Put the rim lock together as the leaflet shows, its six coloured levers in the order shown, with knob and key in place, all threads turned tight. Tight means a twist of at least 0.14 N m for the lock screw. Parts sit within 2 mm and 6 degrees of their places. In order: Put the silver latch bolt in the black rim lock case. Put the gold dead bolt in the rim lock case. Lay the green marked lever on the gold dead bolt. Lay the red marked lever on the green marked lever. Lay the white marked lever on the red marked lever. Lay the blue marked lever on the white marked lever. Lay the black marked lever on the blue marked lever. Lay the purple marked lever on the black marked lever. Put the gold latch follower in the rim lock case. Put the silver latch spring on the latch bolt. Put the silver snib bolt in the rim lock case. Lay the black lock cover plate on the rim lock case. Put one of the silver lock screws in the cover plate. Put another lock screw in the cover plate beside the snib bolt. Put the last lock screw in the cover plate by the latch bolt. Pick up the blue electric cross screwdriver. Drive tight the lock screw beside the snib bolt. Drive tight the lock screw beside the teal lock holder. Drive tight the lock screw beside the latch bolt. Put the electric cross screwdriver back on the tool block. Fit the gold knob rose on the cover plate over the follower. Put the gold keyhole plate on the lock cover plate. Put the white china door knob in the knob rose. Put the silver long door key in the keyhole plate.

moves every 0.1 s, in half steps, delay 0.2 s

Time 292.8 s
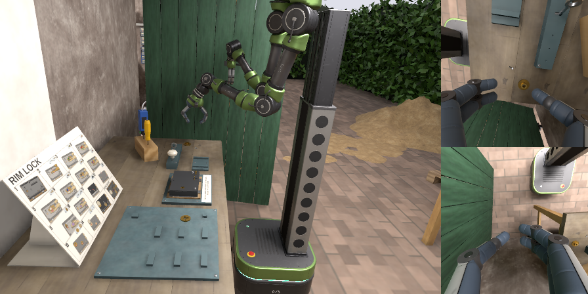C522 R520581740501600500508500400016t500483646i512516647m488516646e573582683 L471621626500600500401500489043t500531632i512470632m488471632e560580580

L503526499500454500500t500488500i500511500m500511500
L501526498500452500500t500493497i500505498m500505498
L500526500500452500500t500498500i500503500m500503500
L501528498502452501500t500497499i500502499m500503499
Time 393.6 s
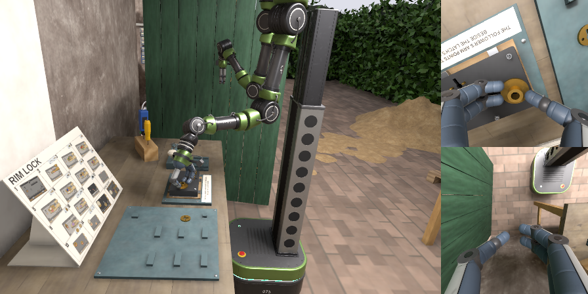C522 R505581738501600500508500400016t500483646i512516647m488516646e558582683 L471647497499600496454496411030t500524629i512477630m488477630e554582559

L502502501
hold
hold
Li500502500m500502500
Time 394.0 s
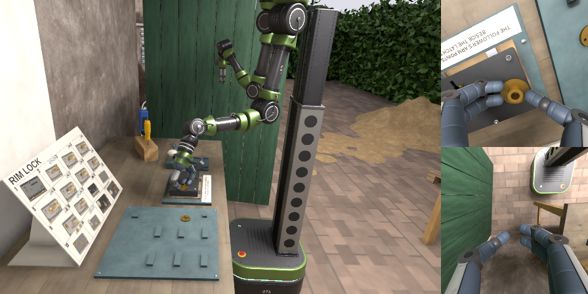C522 R505581738501600500508500400016t500483646i512516647m488516646e558582683 L471648497499600496454496411030t500524629i512477630m488477630e554582559

Lt500499499i500501500m500501500
L502498501t500501500i500499500m500499500
Lt500503500i500498500m500498500
Lt500504500i500496500m500496500
L503498499t500505501i500495500m500494500
Lt500504501
Lt500503501i500497500
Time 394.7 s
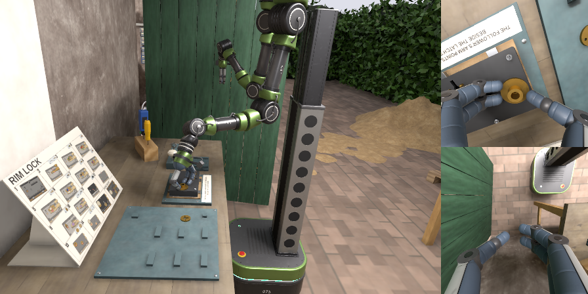C522 R505581738501600500508500400016t500483646i512516647m488516646e558582683 L471648497499600496454496411037t500527629i512473631m488473631e554582559

hold
hold
L502496501
hold
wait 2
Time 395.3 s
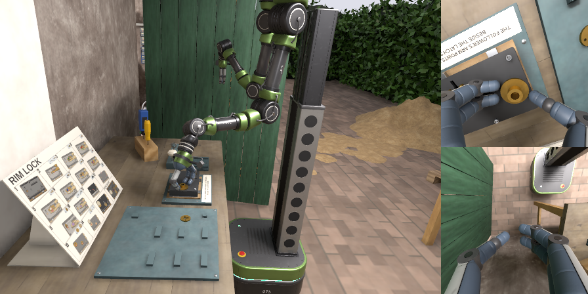C522 R505581738501600500508500400016t500483646i512516647m488516646e558582683 L471647497499600496454496411042t500530630i512470631m488470631e554582559

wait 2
L503490499
L502480497i500501500m500501500
L503468488500494500500
L506462475499488502500
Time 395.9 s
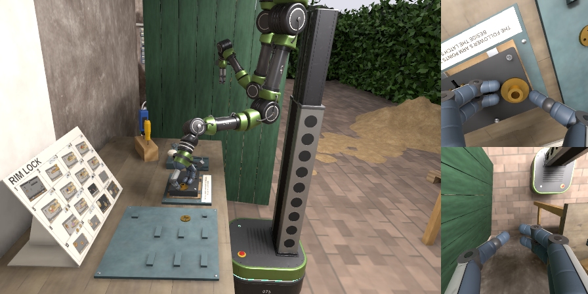C522 R505581738501600500508500400016t500483646i512516647m488516646e558582683 L471646497499600496454496411042t500530630i512470631m488470631e554582559

L510468454500476500500
L515480436500468500500
L516490423500460500500
L517496418500458500500
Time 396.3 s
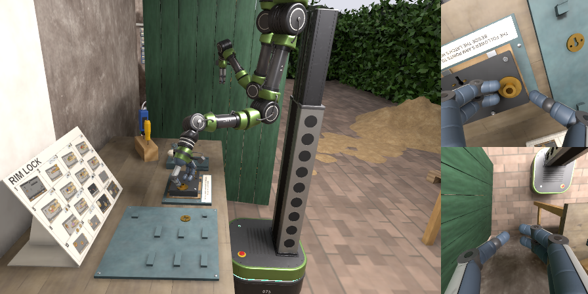C522 R505581739501600500508500400016t500483646i512516647m488516646e558582683 L472641492499600496462496407042t500530630i512471631m488471631e551581556

L518498416499456502500
L521498416500456500500
L519498415499456502500
L518498416500456500500
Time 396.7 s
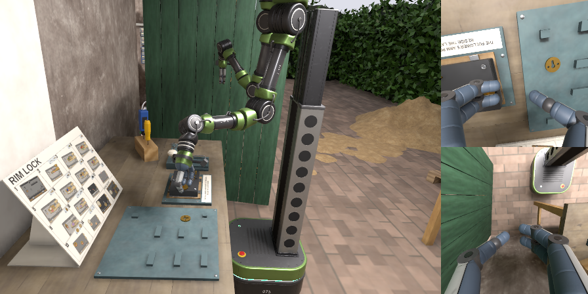C522 R505581738501600500508500400016t500483646i512516647m488516646e558582683 L475641478500600496487496401042t500530630i512471631m488471631e545579549

L519506422498460499500
L517516433498464499500
L511532453498474499500
L508544469499484502500
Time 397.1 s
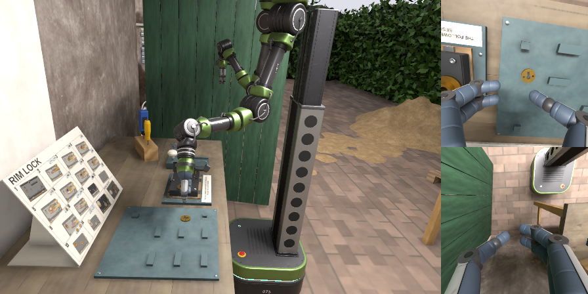C522 R505581738501600500508500400016t500483646i512516647m488516646e558582683 L478641464501600496512496401042t500530630i512471631m488471631e538575540

L504544486499492502500
L502536497
L502520501
hold
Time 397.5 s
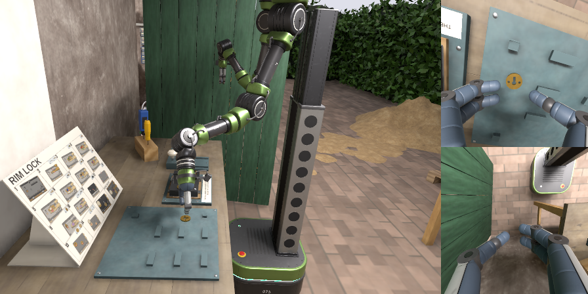C522 R505581738501600500508500400016t500483646i512516647m488516646e558582683 L479648458501600496522496402042t500530630i512471631m488471631e535572536

hold
hold
hold
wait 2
L502502501
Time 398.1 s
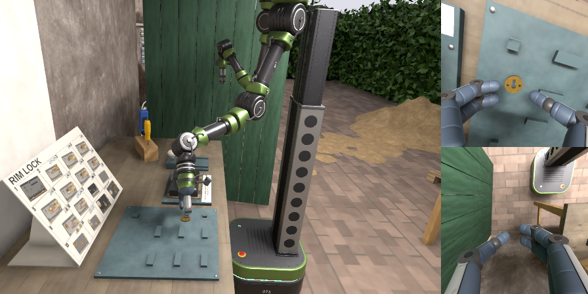C522 R505581738501600500508500400016t500483646i512516647m488516646e558582683 L479650458500600496522496403042t500530630i512471631m488471631e535572536

L503508499501500498500
L503516499
L501522498
L501526498
L500526500
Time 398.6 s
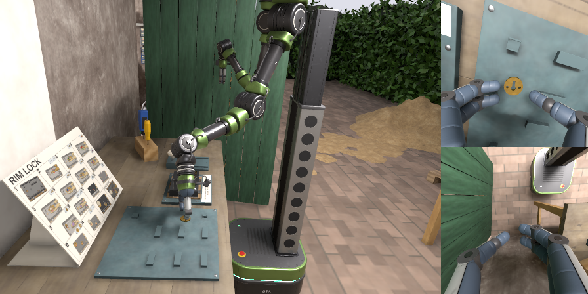C522 R505581738501600500508500400016t500483646i512516647m488516646e558582683 L479653458501600496522496402042t500530630i512471631m488471631e534571534

L502520501
L502512501
hold
Li500499500
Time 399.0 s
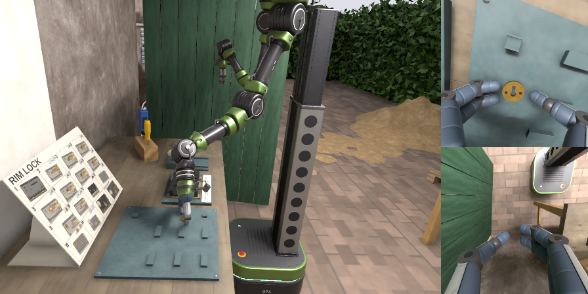C522 R505581738501600500508500400016t500483646i512516647m488516646e558582683 L479657458501600497522496402041t500530630i512472630m488471630e532570533

Lm500499501
hold
Lt500495500i500504501m500504501
hold
Lt500495500m500505501
Lt500495500i500505500m500505500
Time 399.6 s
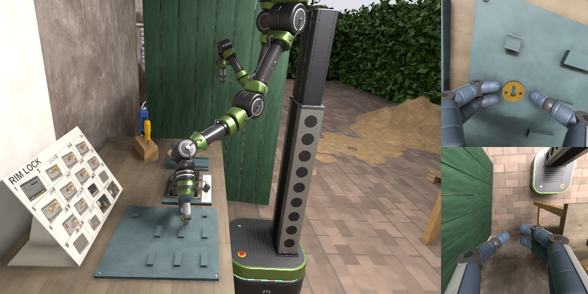C522 R505581738501600500508500400016t500483646i512516647m488516646e558582683 L479657458501600496522496402038t500528629i512473630m488473630e532570533

Lt500495500i500505500m500505500
Lt500495500i500505500m500505500
Lt500495500i500505500m500505500
Lt500501500i500502500m500500501
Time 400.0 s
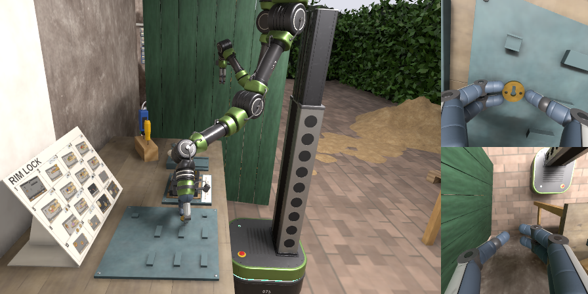C522 R505581738501600500508500400016t500483646i512516647m488516646e558582683 L479657458501600496522496402027t500522629i512478630m488478630e532570533

Lt500499499m500501499
L503504502t500497498i500502499m500502499
Lm500501499
Lt500496499i500502499m500502499
hold
Li500503499
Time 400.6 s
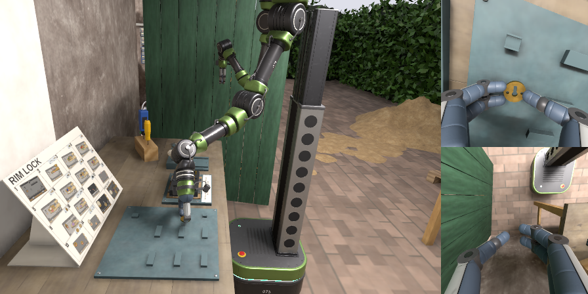C522 R505581739501600500508500400016t500483646i512516647m488516646e558582683 L479657458501600496522496403022t500519628i512480630m488480630e532570533

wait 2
L503500502
L503496502
L503488502
L502482501
L502474501
L502472501t500496498m500503499
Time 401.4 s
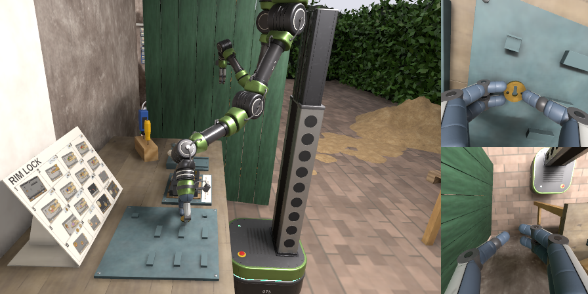C522 R505581738501600500508500400016t500483646i512516647m488516646e558582683 L479656458501600496522496402022t500519629i512480630m488480630e533571534

L502470501
L503470502
L502470501
L502470501
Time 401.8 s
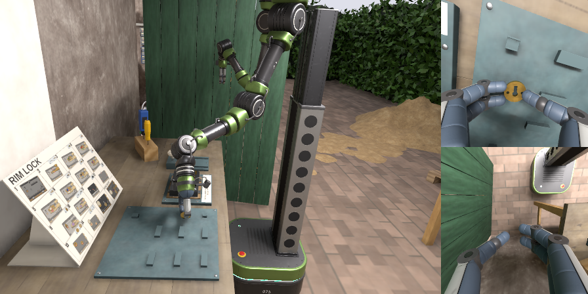C522 R505581738501600500508500400016t500483646i512516647m488516646e558582683 L479652458501600496522496403022t500519629i512480630m488480630e534572535

L502470501
L502472501
L502472501
L502472501
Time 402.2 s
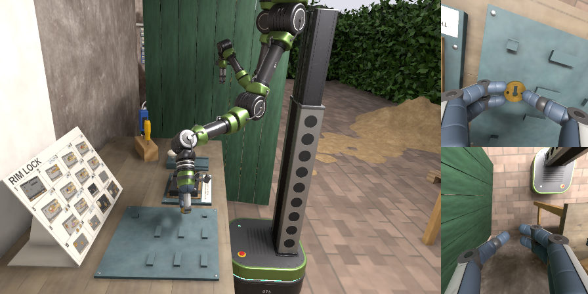C522 R505581738501600500508500400016t500483646i512516647m488516646e558582683 L479647458501600496522496402022t500519629i512480630m488480630e535572536

L502472501
L502472504
L502474516498502499500
L503478533498504499500
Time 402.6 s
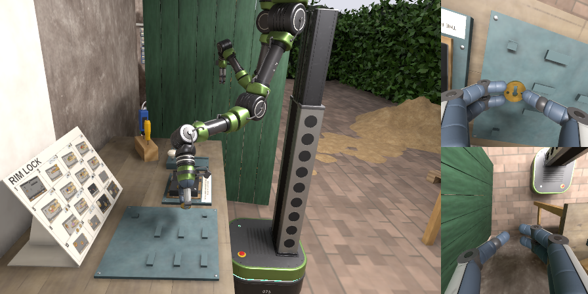C522 R505581738501600500508500400016t500483646i512516647m488516646e558582683 L479642458501600496522496402022t500519629i512480630m488480630e536573537

L505484563500506500500
L506490590500508500500
L508494612500510500500
L508496624500512500500
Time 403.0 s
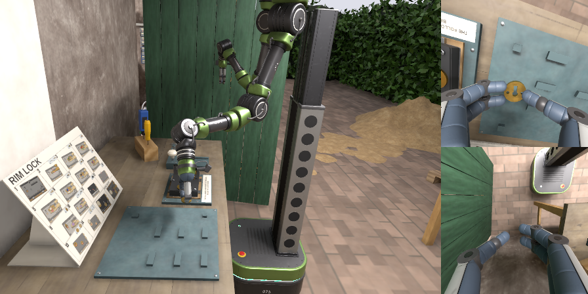C522 R505581738501600500508500400016t500483646i512516647m488516646e558582683 L479639465501600496520496402022t500519629i512480630m488480630e540576543

L508498629500512500500
L507498630502512501500m500502500
L508500629502512501500
L508500629502512501500
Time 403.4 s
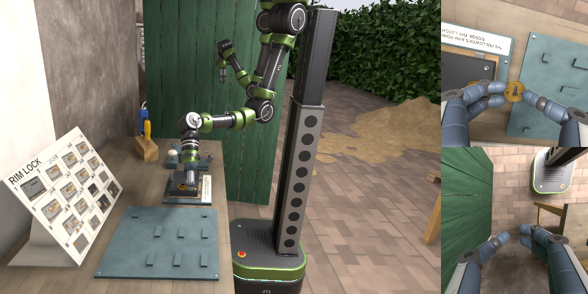C522 R505581739501600500508500400016t500483646i512516647m488516646e558582683 L480638486501600495513495401022t500519629i512480630m488480630e550581556

L508504621502510501500
L506508609502510501500
L505518581
L504526553500504500500
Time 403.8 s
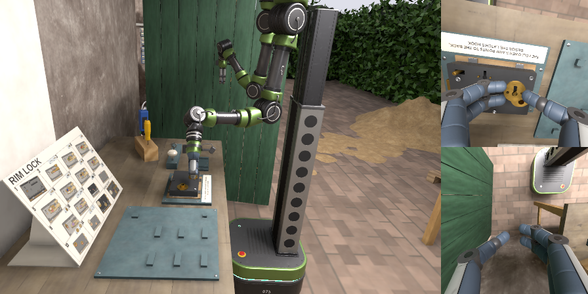C522 R505581739501600500508500400016t500483646i512516647m488516646e558582683 L481639507500600495506495400022t500519628i512480630m488480631e560583563

L504530527
L502524511
L501514503
L502506501
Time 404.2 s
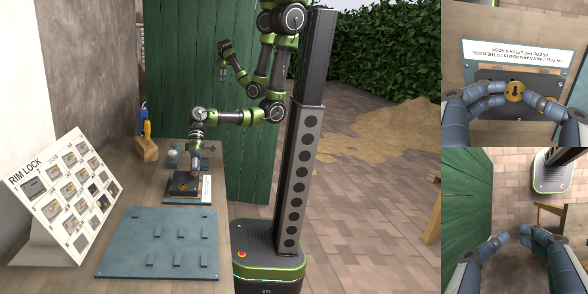C522 R505581739501600500508500400016t500483646i512516647m488516646e558582683 L481643516500600495504495400022t500519628i512480630m488480631e562583565

hold
L503500499
hold
hold
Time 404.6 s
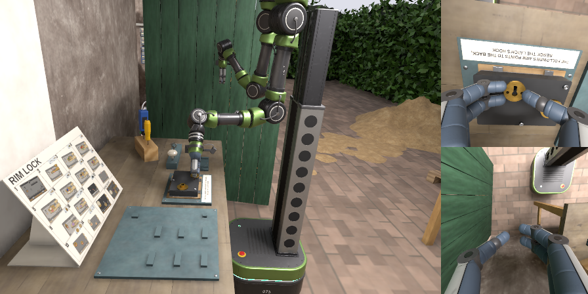C522 R505581739501600500508500400016t500483646i512516647m488516646e558582683 L481645517500600495504495400022t500519628i512480630m488480631e562583565

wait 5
L502500501501500503500
L502500501500500504500
L502504501497500508500
L502508501497500508500
L502512501
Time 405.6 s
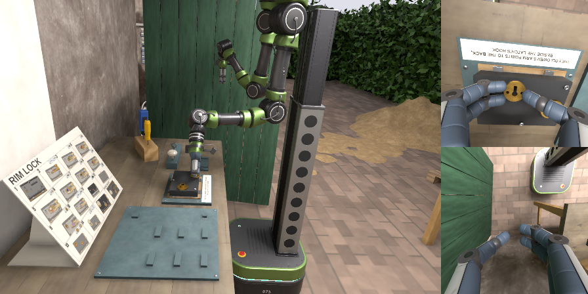C522 R505581739501600500508500400016t500483646i512516647m488516646e558582683 L481645517498600495504495400022t500519628i512480630m488480631e563583565

L500514500
L500512500
hold
hold
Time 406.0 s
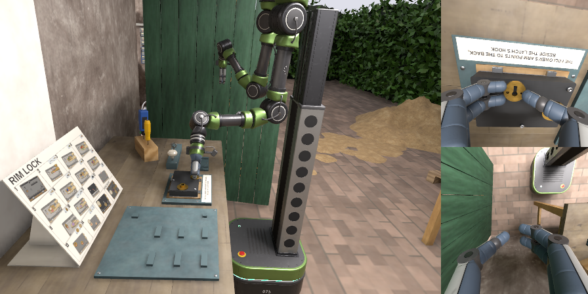C522 R505581739501600500508500400016t500483646i512516647m488516646e558582683 L481647517496600494504494400022t500519628i512480630m488480631e564583565

hold
Lt500495498i500502500m500503499
L501500498
hold
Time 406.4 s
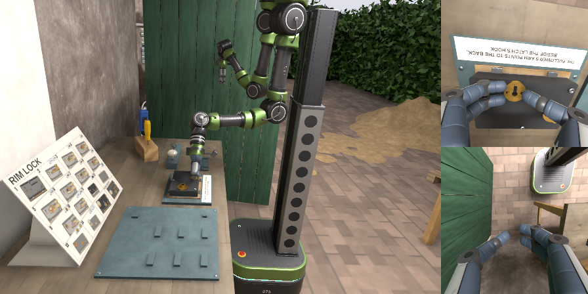C522 R505581739501600500508500400016t500483646i512516647m488516646e558582683 L481648517496600494504494400022t500519628i512480630m488480631e564583565

hold
Lt500497498m500503499
L502500501t500499500i500501500m500501500
Lt500501500i500499500m500499500
Lt500502500i500497500m500497500
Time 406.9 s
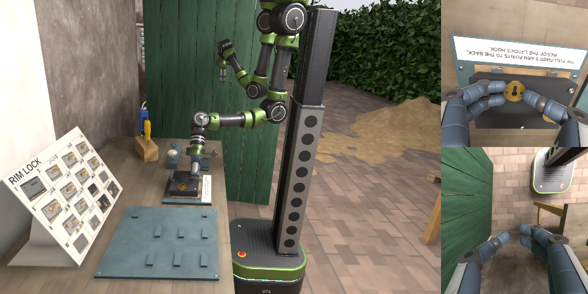C522 R505581739501600500508500400016t500483646i512516647m488516646e558582683 L481648517496600494504494400022t500519628i512480631m488480631e564583565

Lt500504500i500496500m500496500
Lt500505500i500495500m500495500
Li500495500
Lm500498500
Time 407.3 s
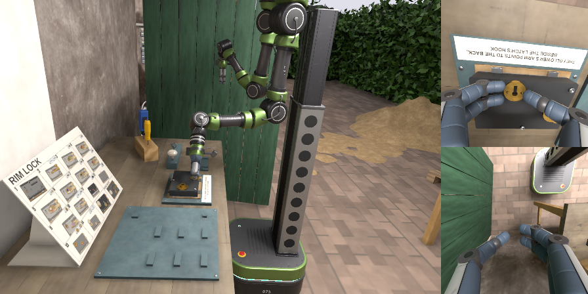C522 R505581739501600500508500400016t500483646i512516647m488516646e558582683 L481648517496600494504494400028t500522629i512478630m488476631e564583565

Li500496501
L501498498
L500496500i500497501
hold
hold
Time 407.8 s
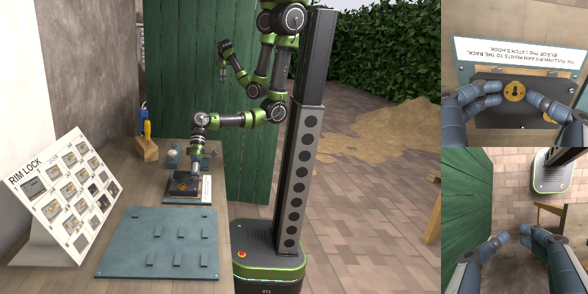C522 R505581739501600500508500400016t500483646i512516647m488516646e558582683 L481647517496600494504494400033t500525629i512474631m488475631e564583565

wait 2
Li500500501
Li500501500
hold
L503500499
Li500501500
hold
Li500501500
Li500501500
Li500501500
L501498498
L501488498
L503476499
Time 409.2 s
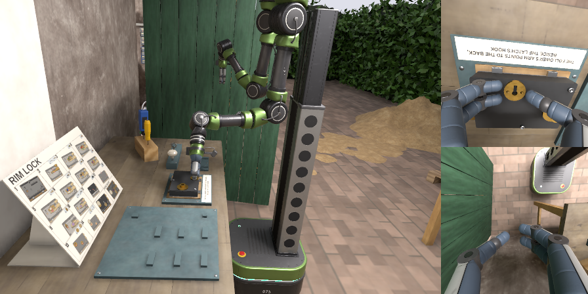C522 R505581739501600500508500400016t500483646i512516647m488516646e558582683 L481647517496600494504494400033t500525629i512474631m488475631e564583565

L502458501
L502446501t500501501
L502446501
L503456499
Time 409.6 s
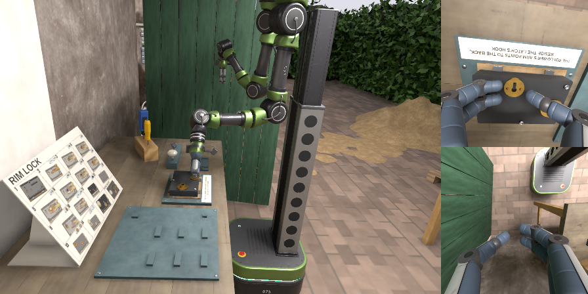C522 R505581739501600500508500400016t500483646i512516647m488516646e558582683 L481643517496600494504494400033t500525629i512475631m488475631e565583566

L503474499
Lt500501500
hold
hold
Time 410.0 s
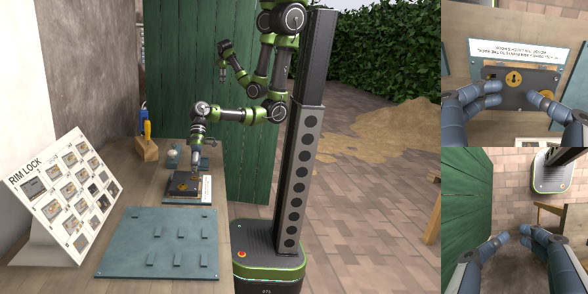C522 R505581739501600500508500400016t500483646i512516647m488516646e558582683 L481636517496600494504494400034t500526629i512475631m488475631e565583566

hold
Lt500506506i500495505m500495505
Lt500521515i500480514m500480514
Lt500538517i500463516m500462516
Lt500539511i500459510m500458510
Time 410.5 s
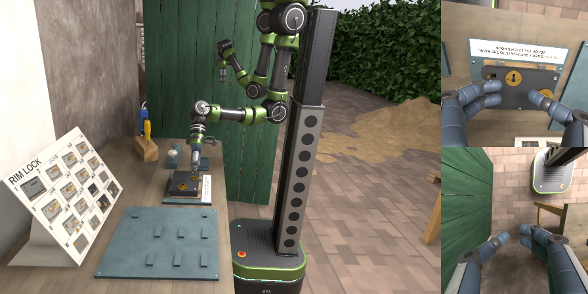C522 R505581739501600500508500400016t500483646i512516647m488516646e558582683 L481636517496600494504494400048t500533636i512468637m488468637e565583566

Lt500526503
Lt500515498i500485499m500486499
Li500495499
hold
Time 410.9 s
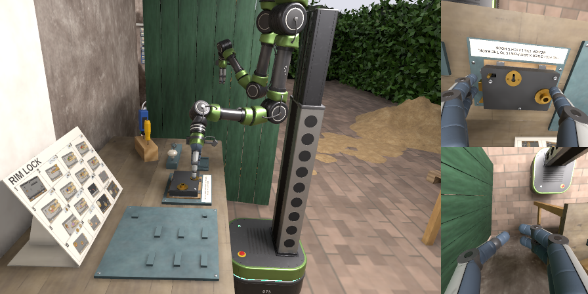C522 R505581739501600500508500400016t500483646i512516647m488516646e558582683 L481636517496600494504494400126t500572647i512428647m488427647e565583566

L502498501t500496500i500504500m500504500
L498498506t500488500i500512500m500512500
L494496510499500502500i500512500
L486494522501500503500t500490499i500511499m500510499
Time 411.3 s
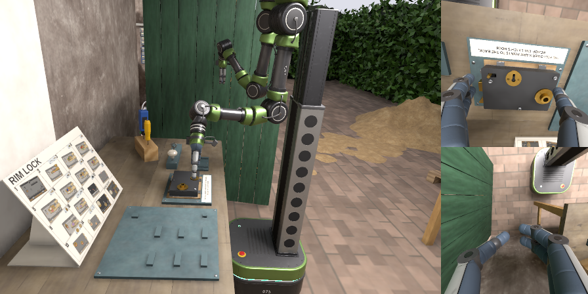C522 R505581739501600500508500400016t500483646i512516647m488516646e558582683 L481636517496600494504494400122t500570646i512431647m488431647e565583566

L481492533t500489499i500511499m500510499
L477492540501500506500t500489500i500511500m500511500
L475492543501500506500t500488500i500512500m500512500
L474490545501500506500t500487500i500513500m500512500
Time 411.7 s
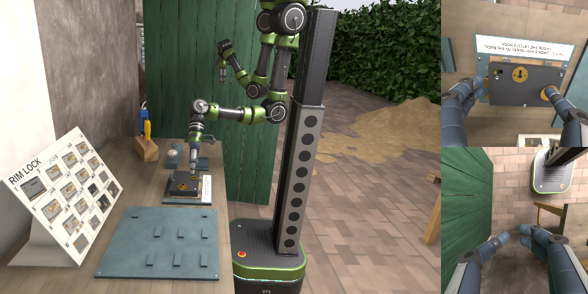C522 R505581739501600500508500400016t500483646i512516647m488516646e558582683 L478635522494600494504494400093t500556645i512446646m488445646e564583565

L472490546502500504500t500488500i500512500m500512500
L474490548502500504500t500489500i500511500m500512500
L474490548504500505500t500492500i500507500m500507500
L474490545t500497500i500503500m500502500
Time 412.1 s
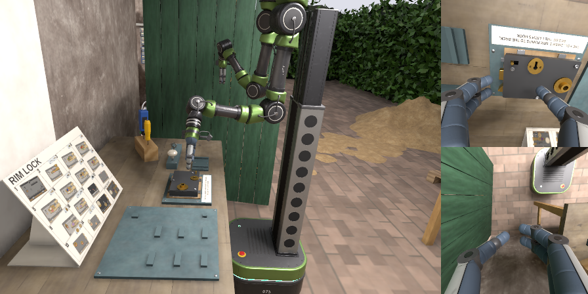C522 R505581739501600500508500400016t500483646i512516647m488516646e558582683 L473633530492600495504495400065t500542645i512460646m488459647e562583565

L472490546501502506500t500493499i500506499m500505499
L472490546501502506500t500499500i500501500m500502500
L474492545501500506500
L474490545504500505500
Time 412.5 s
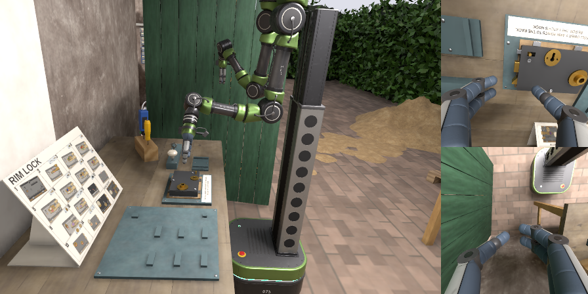C522 R505581739501600500508500400016t500483646i512516647m488516646e558582683 L468632538489599496504496400054t500535645i512465646m488464646e559583566

L474490545504500505500t500502500
L472490546t500501500
L472490546501500506500
L475490546501500506500
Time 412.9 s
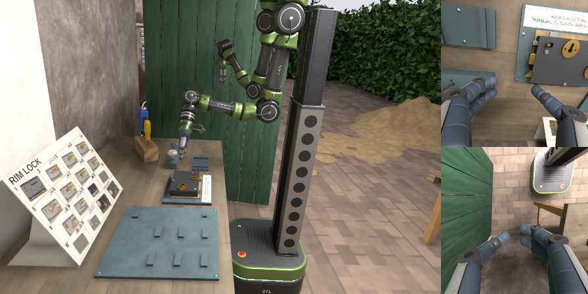C522 R505581739501600500508500400016t500483646i512516647m488516646e558582683 L463630546486599497504498400056t500537645i512464646m488464647e556582566

L474490545501500506500
L474490545502500504500
L474490545502500504500
L472490546501500506500
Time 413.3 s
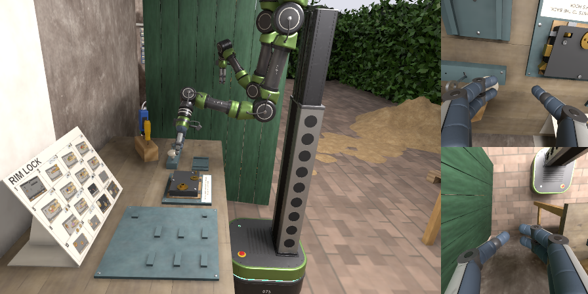C522 R505581739501600500508500400016t500483646i512516647m488516646e558582683 L458629554483599498504498400056t500537645i512464646m488464647e553582567

L474492545501500506500
L476496541502500504500
L479500536502502504500
L485506526
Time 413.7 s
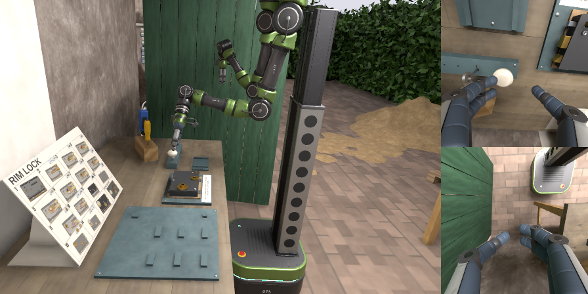C522 R505581739501600500508500400016t500483646i512516647m488516646e558582683 L453628562481598498504499400056t500537645i512464646m488464647e548581569

L492510516
L497508508
hold
hold
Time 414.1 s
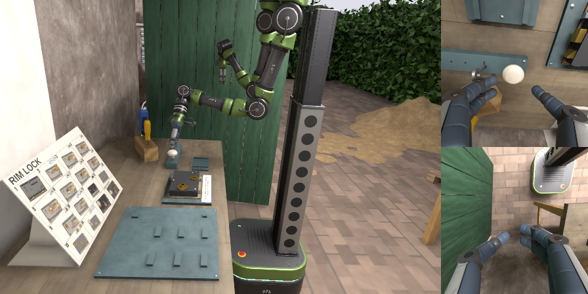C522 R505581739501600500508500400016t500483646i512516647m488516646e558582683 L451629566480598499503500400056t500537645i512464646m488464647e547581570

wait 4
L503504499
L503510499502498501500
L503524499
L504536498
L504546498
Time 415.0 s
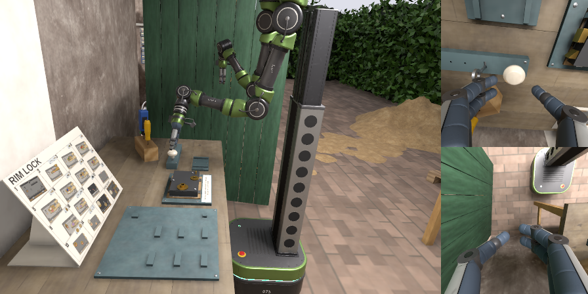C522 R505581739501600500508500400016t500483646i512516647m488516646e558582683 L451630566479598499504500400056t500537645i512464646m488464647e547581570

L503544499
L503534499
L503522499
hold
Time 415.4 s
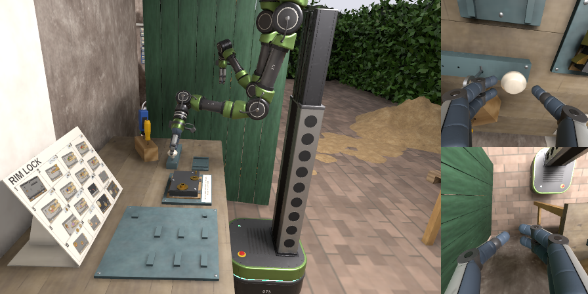C522 R505581739501600500508500400016t500483646i512516647m488516646e558582683 L451638566479598500504500400056t500537645i512464646m488464647e547581569

hold
hold
Lt500496500i500504500m500504500
Lt500495500i500505500m500505500
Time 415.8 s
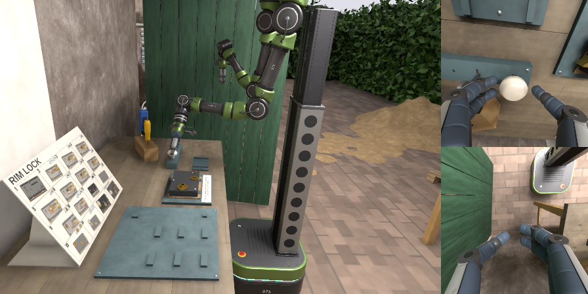C522 R505581739501600500508500400016t500483646i512516647m488516646e558582683 L451640566479598500504500400056t500537645i512464646m488464647e547581569

Lt500495500m500505500
Lt500495500i500505500m500505500
Lt500495500i500505500m500505500
Lt500495500i500505500m500505500
Lt500495500i500505500m500501500
